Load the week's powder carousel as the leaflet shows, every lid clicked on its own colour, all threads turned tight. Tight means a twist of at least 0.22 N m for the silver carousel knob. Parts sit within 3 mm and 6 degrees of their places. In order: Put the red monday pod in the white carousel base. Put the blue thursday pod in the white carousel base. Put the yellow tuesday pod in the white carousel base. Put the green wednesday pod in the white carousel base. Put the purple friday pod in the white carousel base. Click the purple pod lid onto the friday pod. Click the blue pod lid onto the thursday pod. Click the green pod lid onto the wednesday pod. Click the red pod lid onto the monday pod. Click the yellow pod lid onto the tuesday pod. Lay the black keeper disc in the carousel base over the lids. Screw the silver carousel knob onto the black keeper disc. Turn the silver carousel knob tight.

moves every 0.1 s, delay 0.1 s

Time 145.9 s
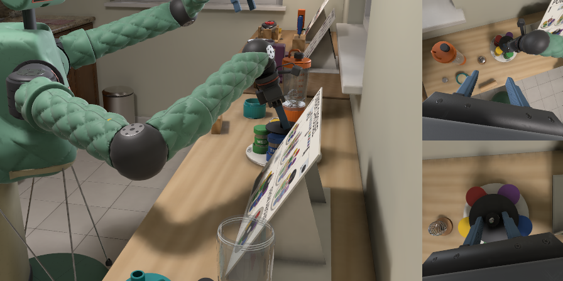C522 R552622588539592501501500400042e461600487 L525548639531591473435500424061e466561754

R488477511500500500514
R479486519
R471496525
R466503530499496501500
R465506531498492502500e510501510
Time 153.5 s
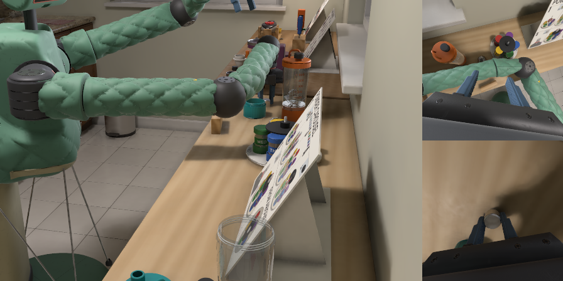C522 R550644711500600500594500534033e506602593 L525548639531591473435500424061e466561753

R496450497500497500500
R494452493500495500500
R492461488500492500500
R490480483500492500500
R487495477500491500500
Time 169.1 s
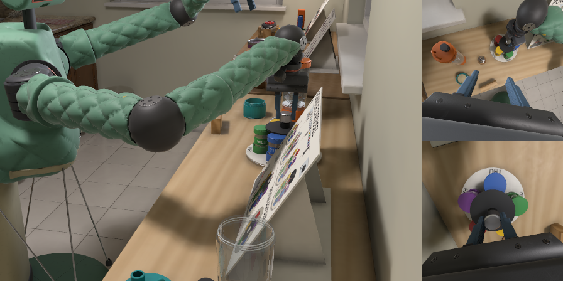C522 R552618588500600500401500517033e469588496 L524548639531591473435500424061e466561754

R498499501500500500513
R498498501500497500500
R499498501500479500500
R499497501500459500500
R499498501500448500500e504502504
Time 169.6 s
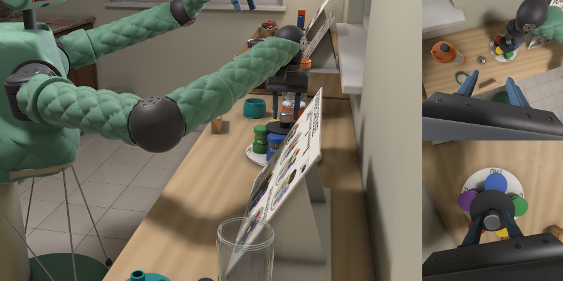C522 R552618588500600500400500506046e469588496 L525548638531591473435500424061e466561754

R498498501500446499500
R498497501500447499500
R499498501500447500500
R499499501499445500500
R499499501499446500500e504502504
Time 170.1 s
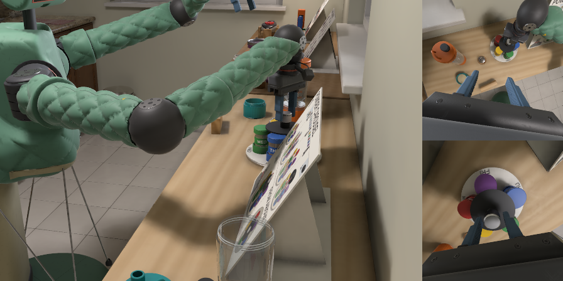C522 R552618588500600500443500418046e470590496 L524548639531591473435500424061e466561754

R499498501500446499500
R499497501500447500500
R498498501500447500500
R498498501500446500500
R499498501500446499500e503502503
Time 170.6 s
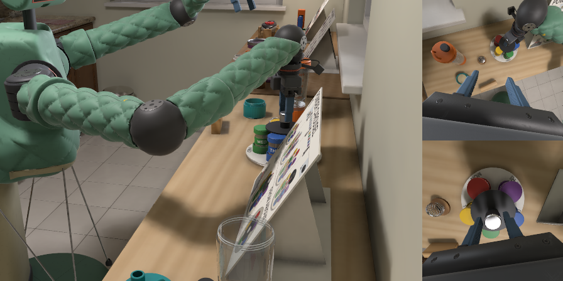C522 R552618588500600500525500403046e470590496 L524548639531591473435500424061e466561754

R499498501500446499500
R499498501500446500500
R499499500499445500500
R499498501500446500500
R498498501500446500500e503502503
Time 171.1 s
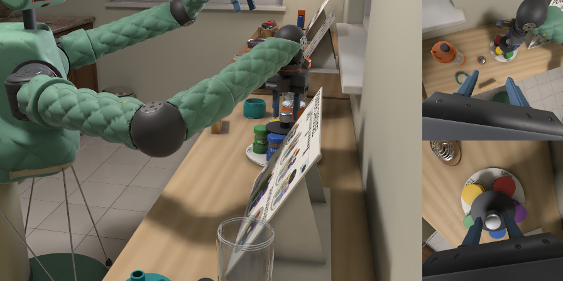C522 R552618588500600500597500475046e470592496 L524548639531591473435500424061e466561754

R498498501500446500500
R499498500500446499500
R499499501500446500500
R499498501499446500500e504503504
R499498501499447500500
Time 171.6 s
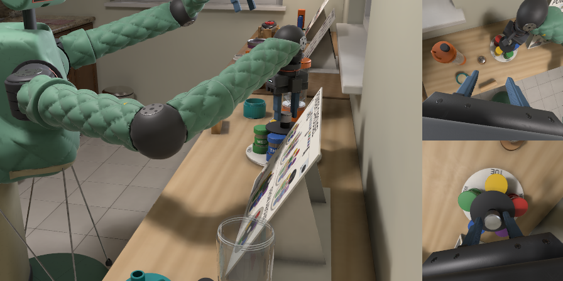C522 R552618588500600501582499557046e470592496 L524548639531591473435500424061e466561754

R499498500500446499500
R498498501500446500500
R498498501500446500500e503502503
R499498501499446500500
R499498500499451499500
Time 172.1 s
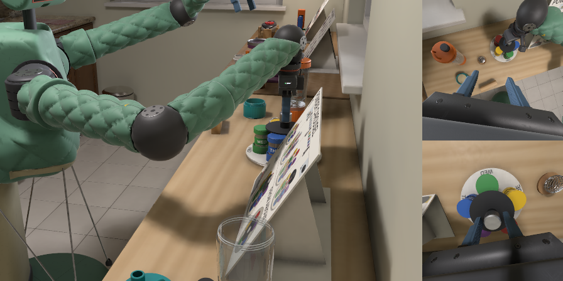C522 R552618588500600501500499600046e470593496 L524548638531591473435500424061e466561754

R499499501500468500500
hold
R499498501500498500500
R498497501500500500460
R498497501500500500460
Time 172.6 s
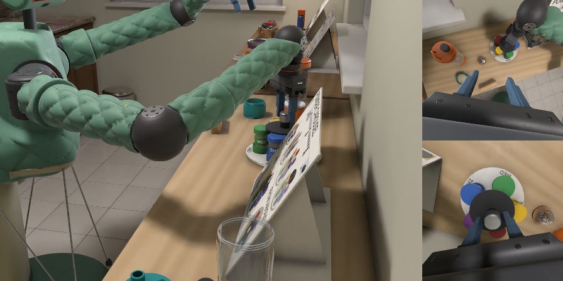C522 R552618588500600500454500589046e470593496 L525548639531591473435500424061e466561754

R499498501500501500460
R499498501500501500490
R499498501500504500490
R499499501500521499490
R499499501500540500500
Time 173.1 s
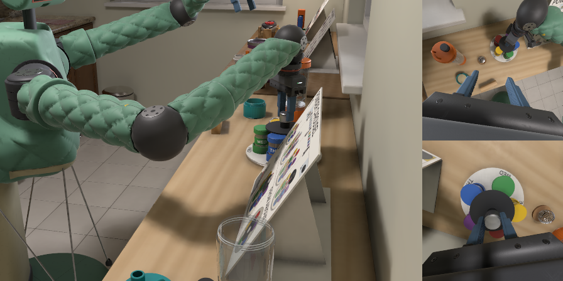C522 R552618588500600501456500590033e470593496 L524548639531591473435500424061e466561754

R499500501500552500500e503500503
R499500501500554500500
R499500501500555500500
R499500501500553500500
R499500501500553500500e502499503
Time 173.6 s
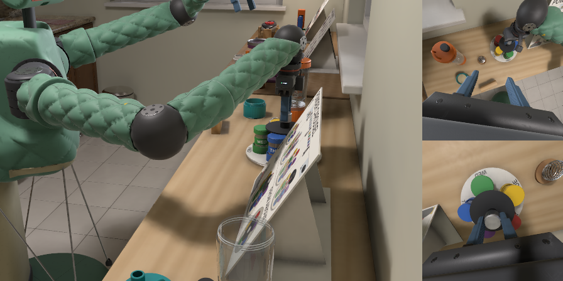C522 R552618588500600500547500589033e470593496 L524548639531591473435500424061e466561754

R499500501500554500500
R498500501500554500500
R498500501500554500500
R498500501501555500500
R498500501501554500500e503499503
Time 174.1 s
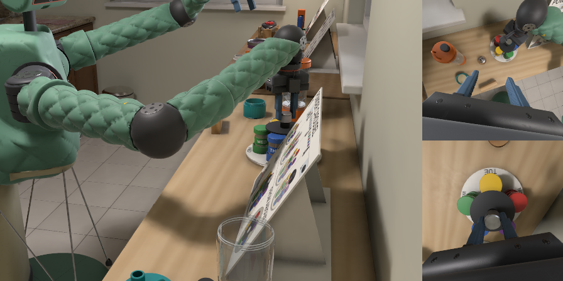C522 R552618588500600500597500523033e470592496 L525548638531591473435500424061e466562753

R498500501500553500500
R498500501500553500500
R498500501500554500500
R498500501500554500500
R498500501501555500500e503500503
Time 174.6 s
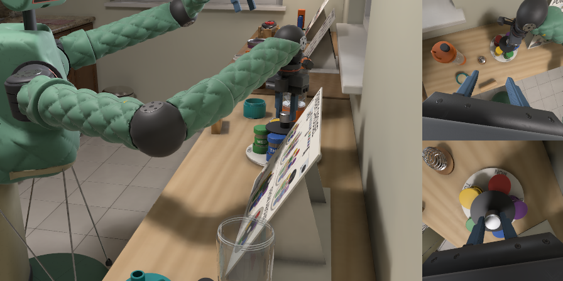C522 R552618588501600500568500427033e470591496 L525548639531591473435500424061e466562754

R498500501501554500500
R498500501500555500500
R498500501500553500500
R498500501501554500500e503500503
R498500501501554500500
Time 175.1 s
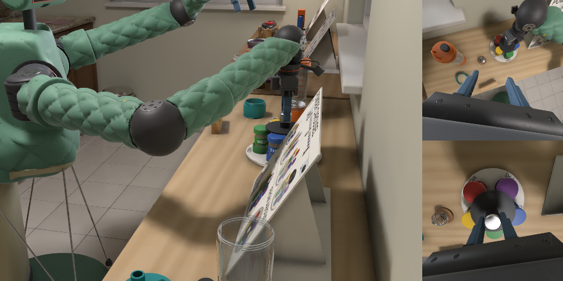C522 R552618588501600500489500401033e470590496 L525548639531591473435500424061e466561754

R498500501501554500500
R498500501501554500500e503501503
R498500501501553500500
R498500501501554500500
R498500501501554500500e503499504
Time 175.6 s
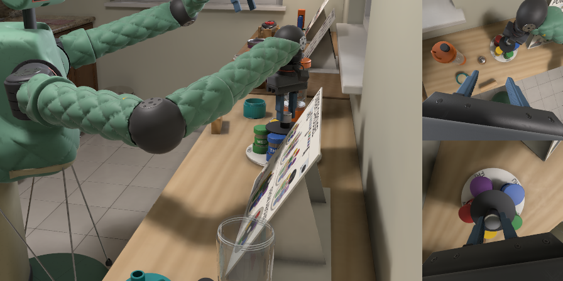C522 R552618588501600500412501452033e469589496 L524548639531591473435500424061e466561754

R498500501501551500500
R498500501501533500500
hold
R498500501500502500500
hold
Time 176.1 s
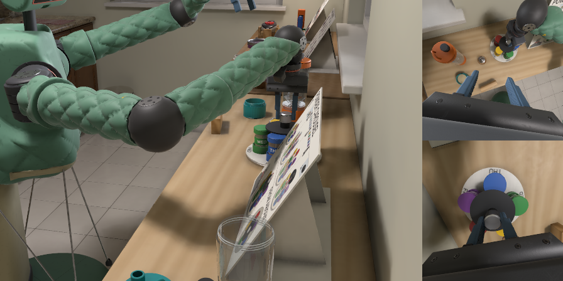C522 R552618588501600500402500518033e469588496 L524548639531591473435500424061e466562753

R498500501500500500513
R498499501
R498498501500496500500
R499497501500478500500
R499497501500459500500
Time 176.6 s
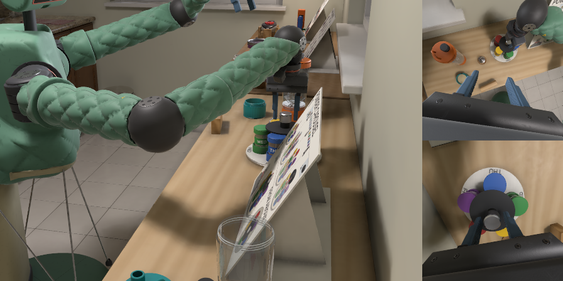C522 R552618588500600500400500507046e469588496 L524548638531591473435500424061e466562754

R499498501500447500500
R499498501500445499500e504504503
R499498501499447499500
R498498501499446500500
R498499501499445500500
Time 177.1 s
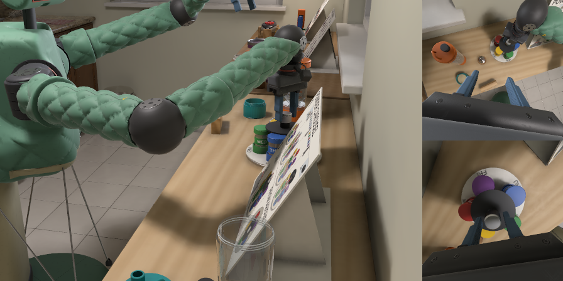C522 R552618588500600500436500423046e470589496 L524548639531591473435500424061e466561754

R499498501500446500500e503503503
R499498501500446500500
R499498501500446500500
R499498501500445499500
R499498501500447499500e502502502
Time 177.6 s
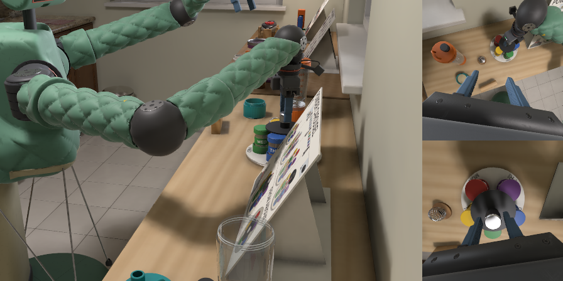C522 R552618588500600500517500401046e470590496 L524548639531591473435500424061e466561754

R498498500500447500500
R498498500499446500500
R499498501500446500500
R499498501500446500500
R499498501500446500500e503502503
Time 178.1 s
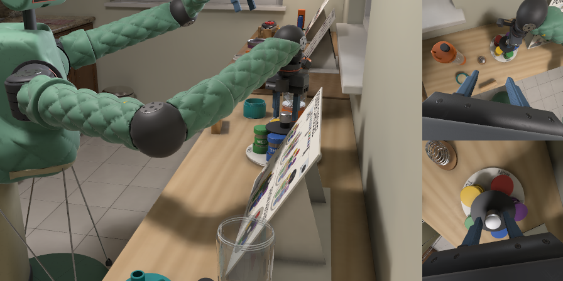C522 R552618588500600500590500456046e470591496 L524548639531591473435500424061e466561754

R499499501500445499500
R499498501500446499500
R498498501499446500500
R499498501499446500500
R499498501500446500500e503502503
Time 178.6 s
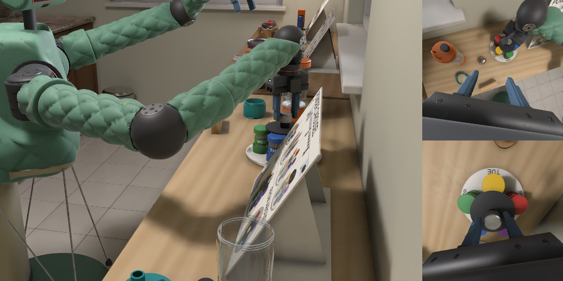C522 R552618588500600500582500557046e470592496 L524548639531591473435500424061e466561754

R499498500500447500500
R498497500500446500500
R498498501499446500500
R499498501499446499500
R499499501500445500500e503502503
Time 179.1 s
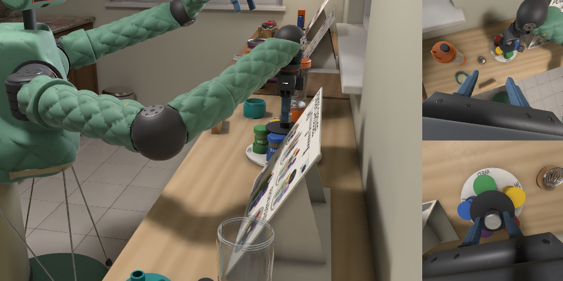C522 R552618588500600500511500599046e470593496 L524548639531591473435500424061e466561754

R499499501500449500500
R499498501500468500500
hold
R498498501500498500500
R498498501500500500460
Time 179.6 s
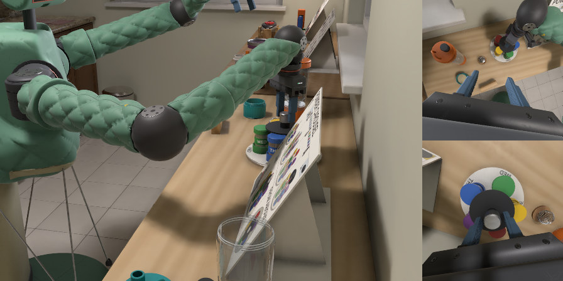C522 R552618588500600501454500589046e470593496 L524548639531591473435500424061e466561754

R498498500500500500460
R499498500499500500460
R499498501499500500466
R499498501500504500500
R499499501500522499500
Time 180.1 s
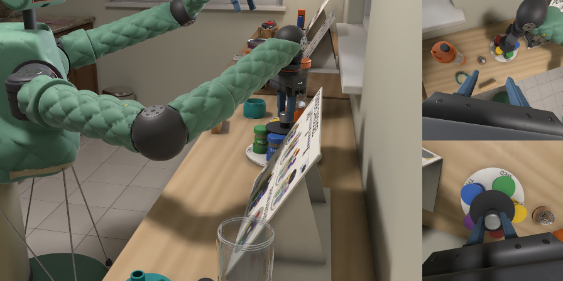C522 R552618588500600500455500589033e470593496 L524548639531591473435500424061e466561754

R499499501500541499500
R499500501500551500500e503501503
R499500501500554500500
R499500501500555500500
R499500501500554500500
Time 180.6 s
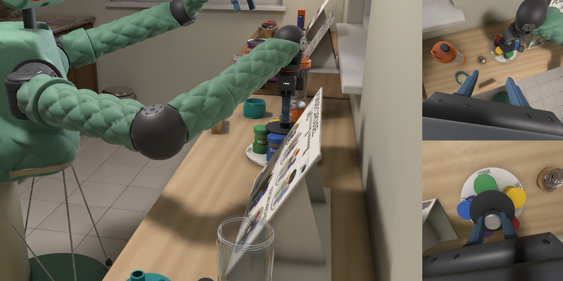C522 R552618588500600500537500593033e470593496 L524548639531591473435500424061e466561754

R499500501500554500500e502501502
R498500501501554500500
R498500501501555500500
R498500501501555500500e502499503
R499500501500553500500
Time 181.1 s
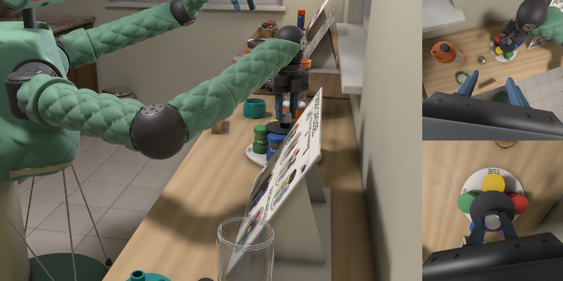C522 R552618588500600500597500523033e470591496 L525548639531591473435500424061e466561754

R499500501500553500500
R499500501500553500500
R498500501500555500500
R498500501500554500500
R498500501500555500500e502498502
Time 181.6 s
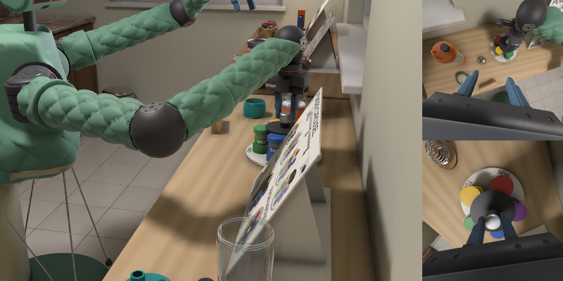C522 R552618588500600500581500441033e470591496 L525548639531591473435500424061e466562753

R498500501501554500500
R498500501501555500500
R498500501500554500500
R498500501500554500500
R498500501500554500500e503500503
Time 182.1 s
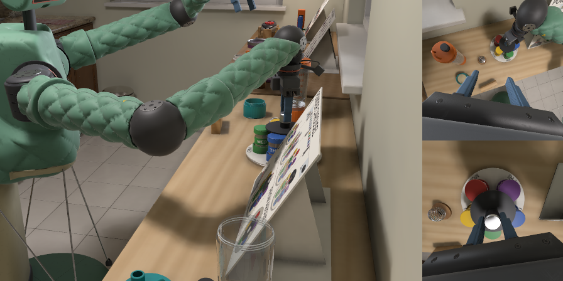C522 R552618588501600500498500400033e470590496 L525548639531591473435500424061e466562754

R498500501501554500500
R498500501501554500500
R498500501501554500500
R498500501501553500500e503500503
R498500501501554500500
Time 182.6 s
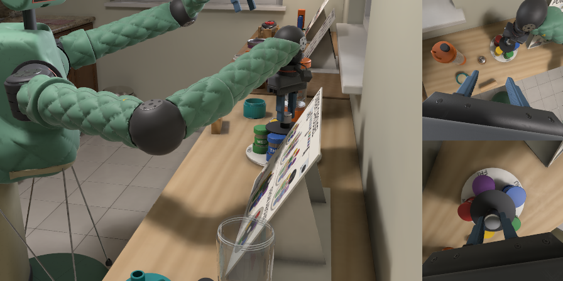C522 R552618588501600500413500452033e469589496 L525548639531591473435500424061e466561754

R498500501501554500500
R498500501501551500500
R498500501500534500500
hold
R498500501500502500500
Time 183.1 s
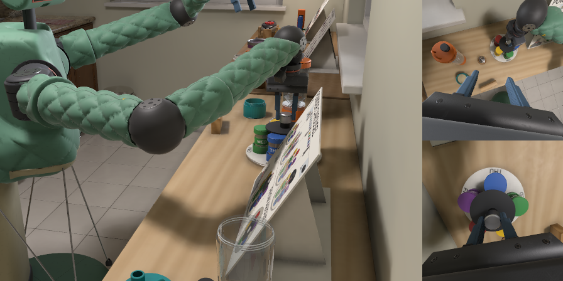C522 R552618588501600500402501517033e469589496 L524548639531591473435500424061e466561754

Re503498504
hold
hold
hold
R498499501500499500513
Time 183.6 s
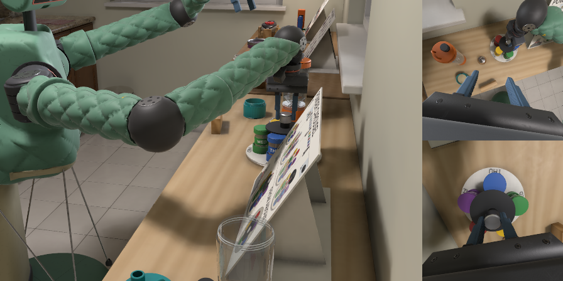C522 R552618588501600500402500518033e469588496 L524548639531591473435500424061e466562753

R498498501500496500500
R498498501500477500500
R499497501500456500500
R499498501500445500500
R499498501500443500500
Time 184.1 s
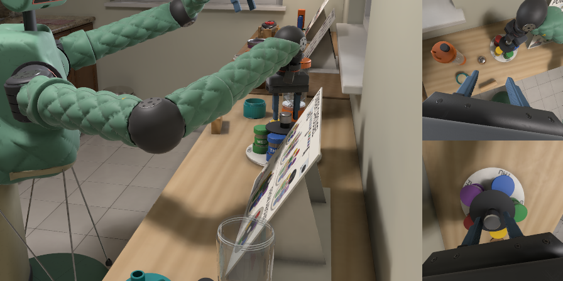C522 R552618588500600501405500468046e469589496 L524548639531591473435500424061e466562754

R499498501499442499500e504502504
R499498501500443499500
R498498501500444500500
R498499501500442500500
R499498501499443499500e504502504
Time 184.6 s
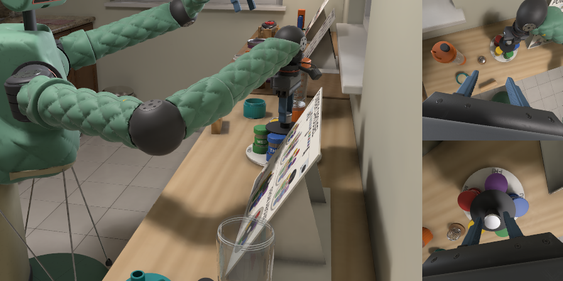C522 R552618588500600500477500403046e469590496 L524548639531591473435500424061e466562754

R499498501500443499500
R499497501500443500500
R499498501500443500500
R499498501499443500500
R498499501499443500500e504501504
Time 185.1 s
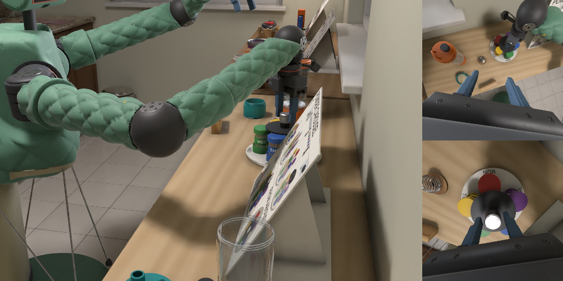C522 R552618588500600500563500423046e470591496 L524548639531591473435500424061e466561754

R498499501500443500500
R499498500500442499500
R499498500500444499500
R499498501500443500500
R499498501500443500500e504502504
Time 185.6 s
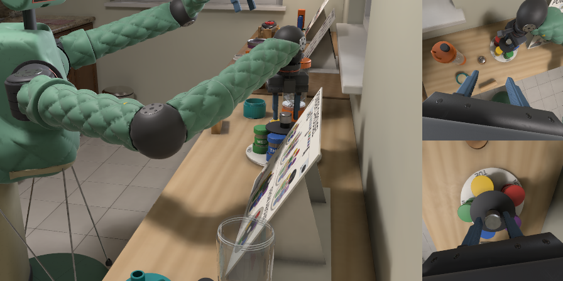C522 R552618588501600500599499513046e470592496 L524548639531591473435500424061e466561754

R499498501499443500500
R498497500499442500500
R498498501500443500500
R499498501500443500500e504504504
R499499501500443500500
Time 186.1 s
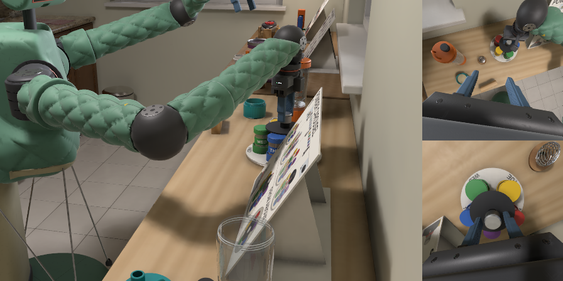C522 R552618588500600500532499595046e470593496 L524548639531591473435500424061e466561754

R499499501499443500500
R499498501500447500500e504504504
R499498501500465500500
R498497500500486499500
hold
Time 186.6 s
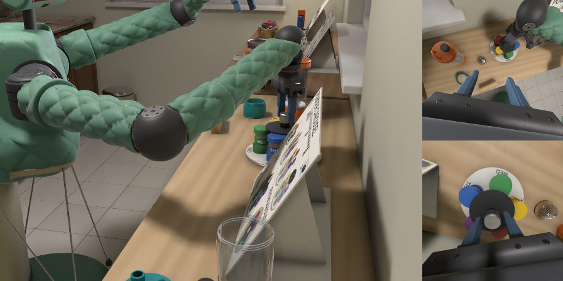C522 R552618588500600500463500593046e470593496 L525548639531591473435500424061e466561754

R498498501500500500460
R499498501500500500460
R499499501500500500460
R499498501500500500460
hold
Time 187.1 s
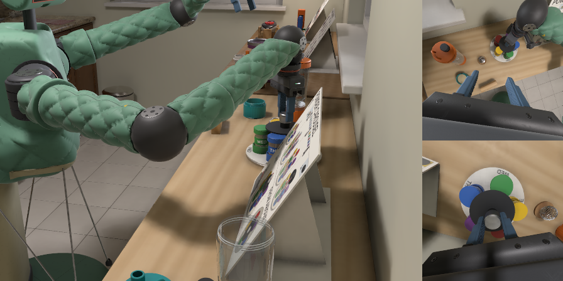C522 R552618588501600500462500592033e470593496 L524548638531591473435500424061e466561754

hold
R499498501500504500500
R499499501500523500500
R499500501500543500500
R499500501500555500500e503501503
R499501501500557500500
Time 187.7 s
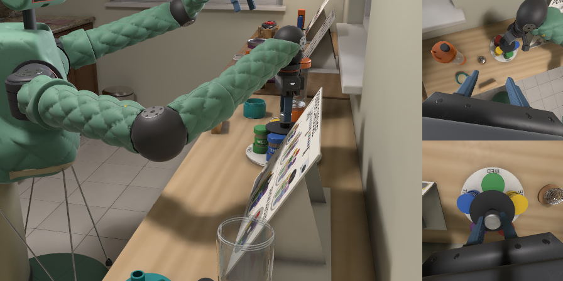C522 R552618588501600500510500599033e470593496 L524548639531591473435500424061e466561754

R499502501501558500500
R499502501501558500500e502502502
R499503501501557500500
R499503501501558500500
R499503501501557500500e502502502
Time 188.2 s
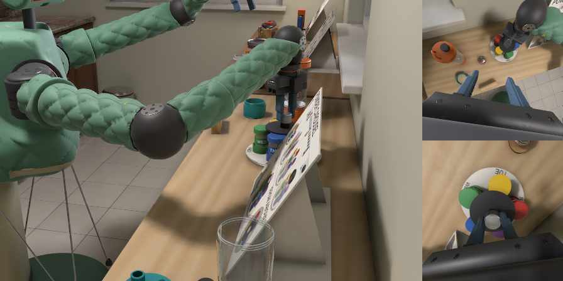C522 R552618588501600500586500552033e470592496 L524548639531591473435500424061e466561754

R499503501501557500500
R498503501501557500500
R498503501500557500500e502502502
R498503501500557500500
R498503501500558500500
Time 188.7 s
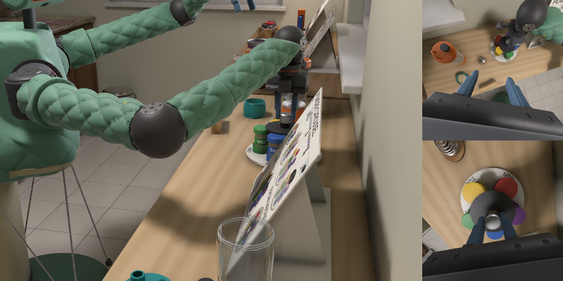C522 R552618588501600500584499446033e470591496 L525548639531591473435500424061e466561754

R498503501500558500500e502502502
R498503501501557500500
R498503501501556500500
R498503501501556500500e503502503
R498503501500557501500
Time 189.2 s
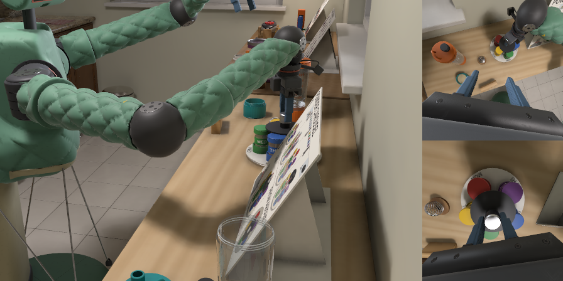C522 R552618588501600500509500400033e470591496 L524548639531591473435500424061e466561754

R498503501501557501500
R498503501501557500500e503501503
R498503501500558500500
R498503501500557500500
R499502501501558501500e503501503
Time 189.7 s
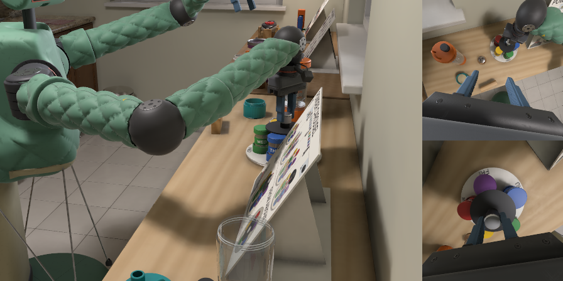C522 R552619588501600500415500447034e470590496 L524548639531591473435500424061e466561754

R499502501501559500500
R499501500500555500500
R499500500500537500500
hold
hold
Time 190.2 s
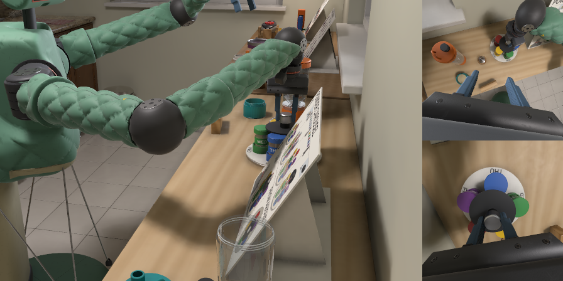C522 R552619588500600500401500516033e469589496 L525548639531591473435500424061e466561754

hold
R498499501500501499517
hold
hold
hold
hold
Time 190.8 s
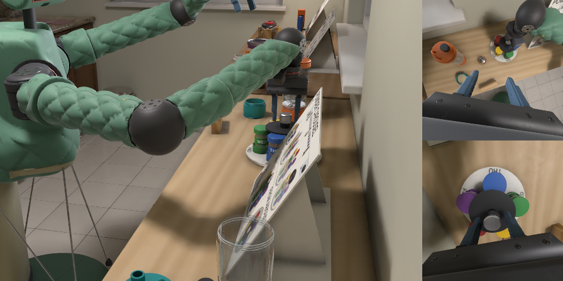C522 R552620588500600500401500517050e469590495 L525548638531591473435500424061e466561754

hold
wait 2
R499490501
R498480500500500500540
R493468499500500497500
R486461497499500493500e494487496
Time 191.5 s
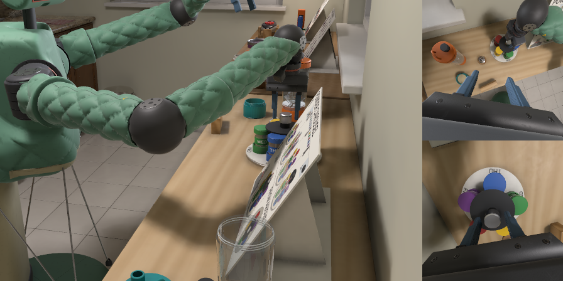C522 R552616588501600500401501517050e469588496 L525548638531591473435500424061e466561754

R476462495499500490500
R467466493499500489500
R461475490499500488500
R457481489499500488500
R457485490500500491500
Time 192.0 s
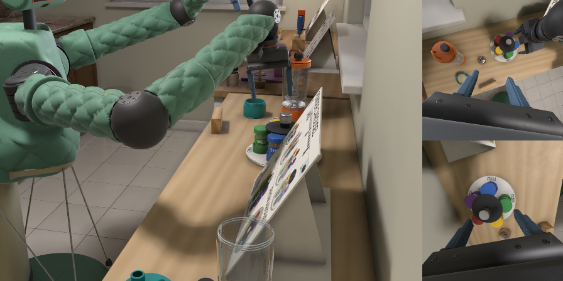C522 R537599584520598499403520517090e457584484 L524548638531591473435500424061e466561754

R462488492500500495500
R472491494
R481494497
R488496498
R492496499e497498498
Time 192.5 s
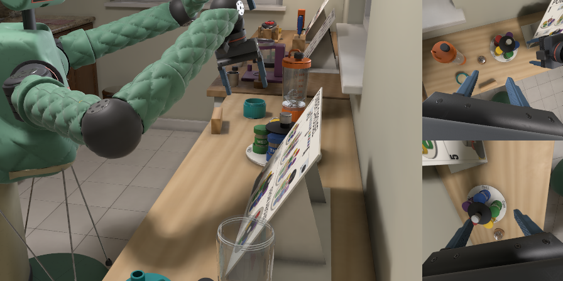C522 R522595580527596499405526517090e449585478 L525548639531591473435500424061e466562754

hold
hold
hold
hold
R507502503
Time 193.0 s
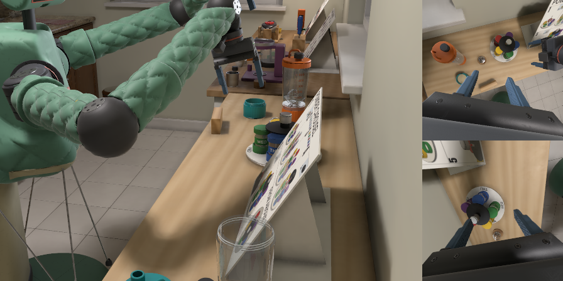C522 R521594580526597499405526517090e448584478 L524548638531591473435500424061e466561754

R516506506500498500500
R521508507499492502500
R521509507498486504466
R519508507498482505500
R517507506498481505500
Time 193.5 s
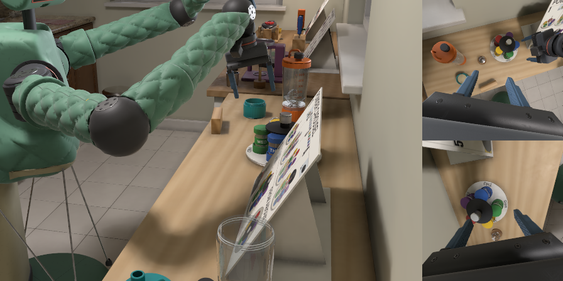C522 R530598582522598501403522504090e453584481 L525548639531591473435500424061e466561754

R515507505498481505500
R514507506497481505500
R513506505497481504500
R513507505498481505500e514501512
R513508504498482505500
